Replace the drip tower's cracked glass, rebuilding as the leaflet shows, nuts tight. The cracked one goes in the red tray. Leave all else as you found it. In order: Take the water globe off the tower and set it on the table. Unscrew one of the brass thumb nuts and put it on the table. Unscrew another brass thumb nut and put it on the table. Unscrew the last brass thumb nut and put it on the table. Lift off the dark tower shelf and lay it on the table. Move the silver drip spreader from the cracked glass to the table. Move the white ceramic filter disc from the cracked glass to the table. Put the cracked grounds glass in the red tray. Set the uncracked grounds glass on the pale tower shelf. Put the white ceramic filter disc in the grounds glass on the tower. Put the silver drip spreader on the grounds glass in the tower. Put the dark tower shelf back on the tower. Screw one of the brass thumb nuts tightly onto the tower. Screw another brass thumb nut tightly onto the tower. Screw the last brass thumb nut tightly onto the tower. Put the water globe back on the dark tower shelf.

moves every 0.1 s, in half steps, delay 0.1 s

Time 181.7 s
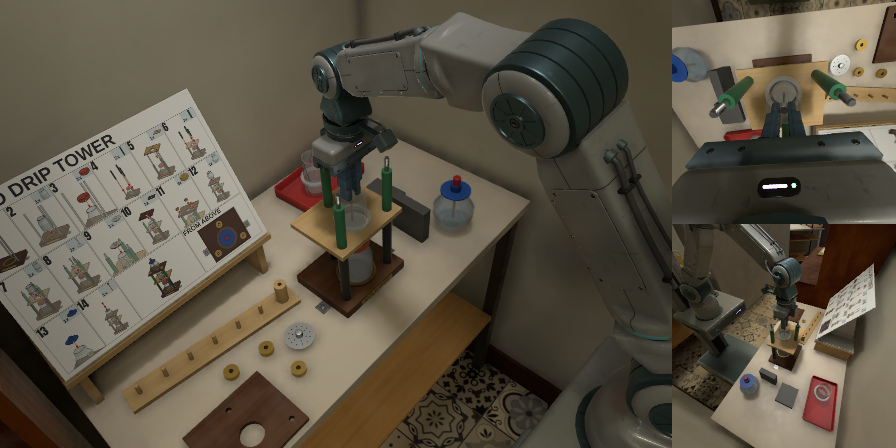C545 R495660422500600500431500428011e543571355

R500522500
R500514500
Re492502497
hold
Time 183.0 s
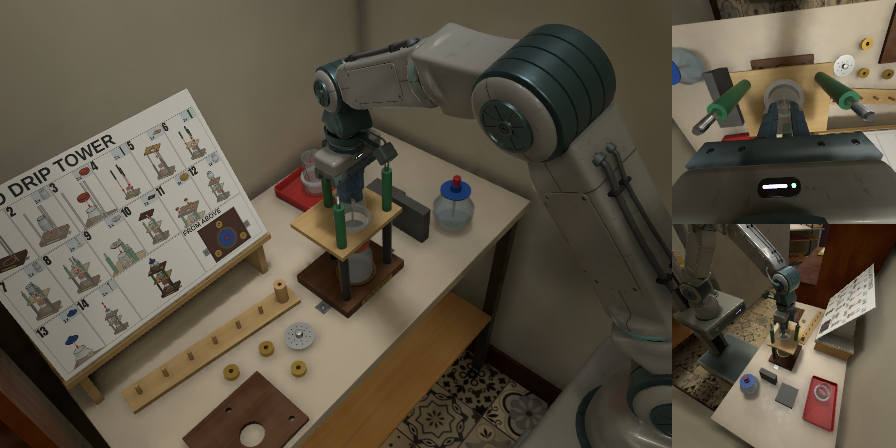C545 R495665422500600500431500428018e541572355

R500472500
R500452500
R500436500
R500414500
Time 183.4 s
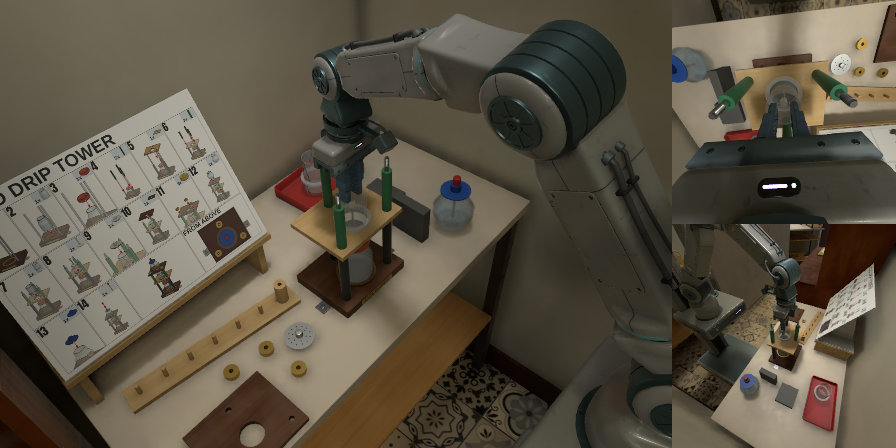C545 R495658422500600500431500428018e543571354

R497404494
R483416476
R463442454
R443472431
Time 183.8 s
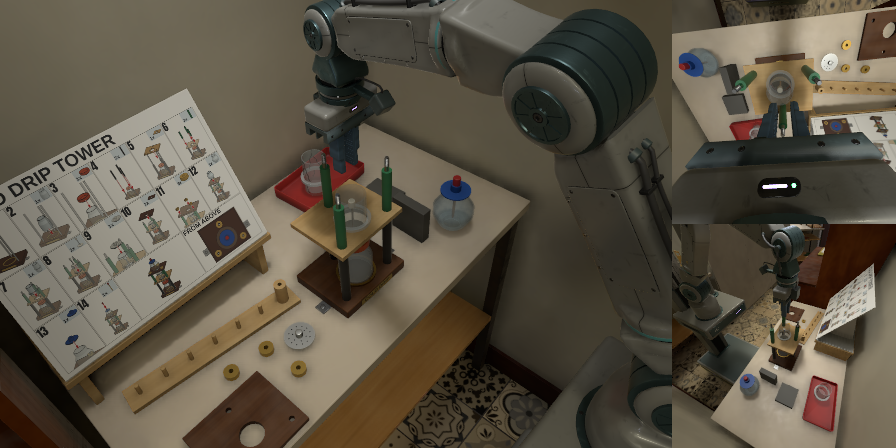C545 R493641419500600500431500428018e547568351

R435496418500500500512
R435522416
R440542423
R451568438
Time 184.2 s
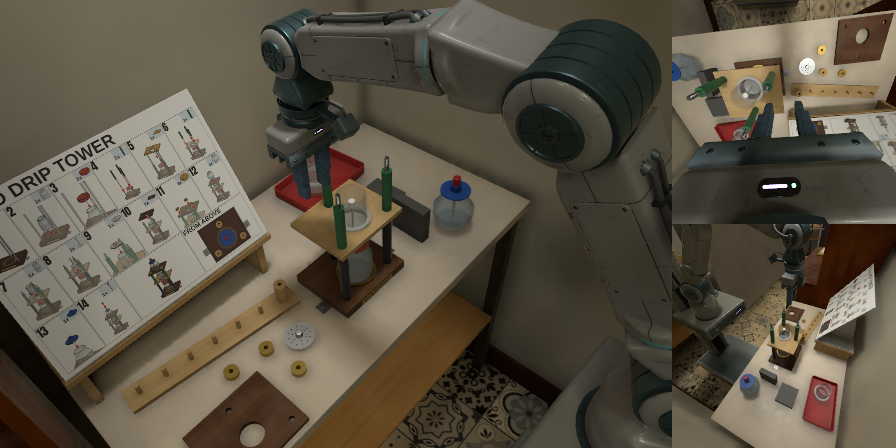C545 R480641403500600500431500428030e545567345

R461588451e464518484
R474602467
R480606478
R486608484
